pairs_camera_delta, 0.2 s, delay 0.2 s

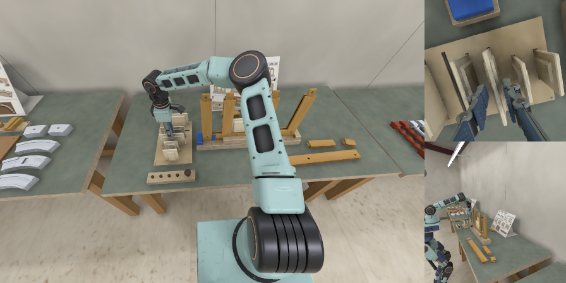R -205 -43 812, 0 61 80, 8 79 -60, 26. Base. Camera 727, 0 -61 -79

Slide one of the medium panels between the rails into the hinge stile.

grip=-25 | base forward=+0 left=+0 turn_left=+0.0
